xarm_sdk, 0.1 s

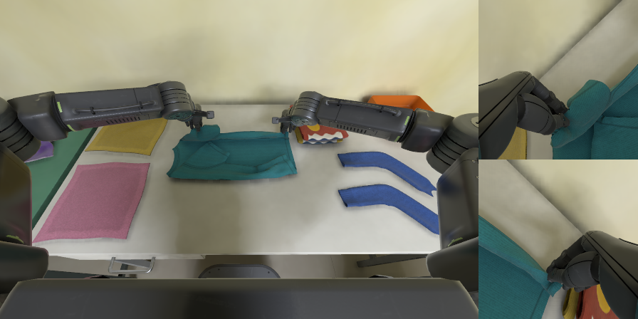R 595 -166 833, 0 0 -100, 100 0 0, 0, tips 14 38 105, 19 44 106, 4 43 106, -11 38 102, -23 40 92. L 570 137 876, 1 0 -100, -100 0 -1, 0, tips 12 -32 105, 18 -42 105, 4 -41 106, -11 -38 102, -23 -40 92. Base. Head 0 54. Camera 127 0 1307, 58 0 -81, 0 -100 0
right.set_servo_cartesian([595.1, -165.7, 833.1, 180.0, -0.1, 89.9])
right.set_gripper_position(0)
right.move_thumb(13.7, 37.9, 104.6)
right.move_index(19.1, 44.3, 106.2)
right.move_middle(4.1, 42.7, 105.7)
right.move_ring(-10.7, 38.2, 102.4)
right.move_little(-22.8, 40.1, 91.9)
left.set_servo_cartesian([570.2, 137.0, 876.3, -179.7, 0.2, -89.8])
left.set_gripper_position(0)
left.move_thumb(11.8, -32.2, 104.7)
left.move_index(18.1, -41.6, 105.3)
left.move_middle(3.6, -41.1, 106.2)
left.move_ring(-10.6, -38.0, 102.1)
left.move_little(-22.8, -40.1, 91.8)
base.move(0.0, 0.0, 0.0)
head.move(-0.1, 54.3)

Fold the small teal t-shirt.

right.set_servo_cartesian([584.6, -165.7, 827.8, 180.1, -0.1, 89.9])
right.move_thumb(18.7, 76.1, 78.8)
right.move_index(14.6, 19.1, 92.8)
right.move_middle(4.8, 31.1, 99.4)
right.move_ring(-10.7, 38.2, 102.3)
right.move_little(-22.7, 40.1, 91.9)
left.set_servo_cartesian([542.7, 136.8, 858.1, -180.0, 0.2, -89.9])
left.set_gripper_position(2)
left.move_thumb(18.7, -71.5, 79.2)
left.move_index(14.5, -18.4, 92.5)
left.move_middle(4.4, -27.6, 98.6)
left.move_little(-23.1, -40.8, 91.8)
base.move(-0.2, 0.0, 0.0)
